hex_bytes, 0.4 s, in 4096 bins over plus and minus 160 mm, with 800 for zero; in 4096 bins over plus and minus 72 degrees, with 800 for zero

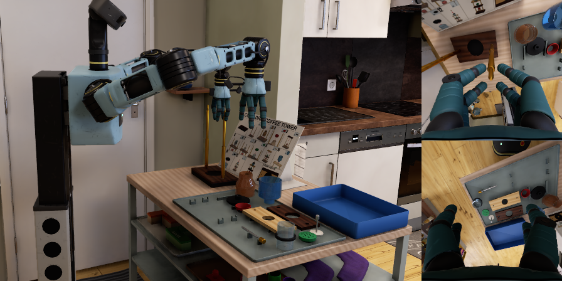R 136 296 1527, 0 100 0, -17 0 98, 112, tips 19 -66 131, 19 66 131, -19 66 131, -19 -66 131. L 50 389 2058, 0 100 1, 27 1 -96, 17, tips 19 17 131, 19 -17 131, -19 -16 131, -19 16 131. Base. Camera 1509, 1 23 97, 100 -3 0

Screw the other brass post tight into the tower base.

8008008008008008000008008008008008008008008008008008008008598BC8087F97F0253D50800800800800800800800800800800800800800800800
